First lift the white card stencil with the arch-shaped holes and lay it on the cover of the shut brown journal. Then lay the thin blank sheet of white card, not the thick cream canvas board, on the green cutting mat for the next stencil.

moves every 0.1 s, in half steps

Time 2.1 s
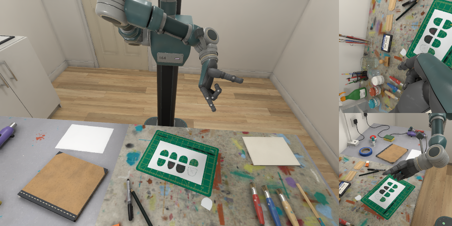C543 R545582357563518424440573468072t515488623i515606624m506544574r490540566l479539560e457530398

R529572551566488473500e466546474
R535564564571488466500e464552475
R541550575574490461500e461556476
R545532582577490456500e460560477
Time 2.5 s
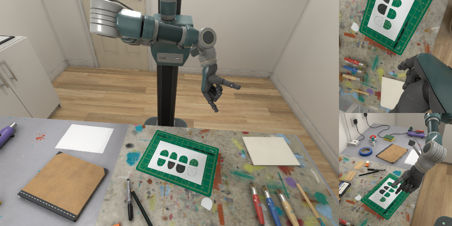C543 R553594370574535443461592506072t515488623i515606624m506544574r490540566l479539560e450539393

R549510584580490451500e459564479
R548486582583494443500e455570481
R545460575583498439500e456574484
R542434561583504434500e454578488
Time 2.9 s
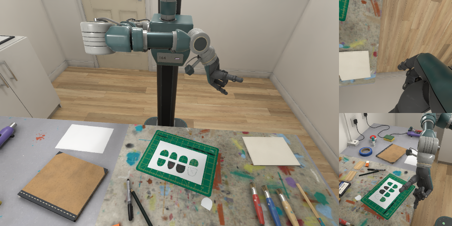C543 R562590387589529464496582557072t515488623i515606624m506544574r490540566l479539560e442552389

R537410542585510428500e458576492
R532396520589518426500e463574496
R528398501585526431500e473562498
R527414486580530439500e485548498
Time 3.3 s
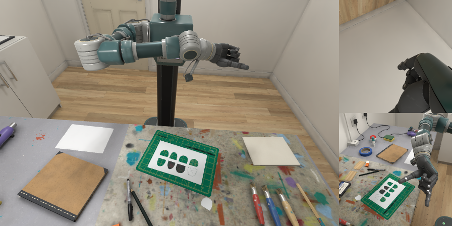C543 R568569390592507461535529589072t515488623i515606624m506544574r490540566l479539560e435564388

R526432481577532449500e499532497
R522448472573532454500e507526497
R515460465573534458500e509518496
R506474452571536462500
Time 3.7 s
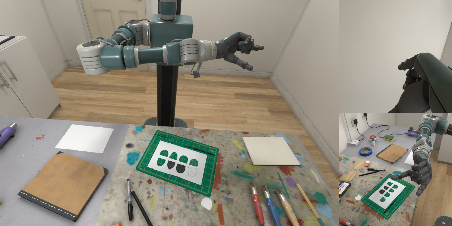C543 R571559382582505443555470578072t515488623i515606624m506544574r490540566l479539560e436568388

R498484447571538462500
R489500439571540466500e507518497
R481512436567540468500e504512498
R474524436563542471500
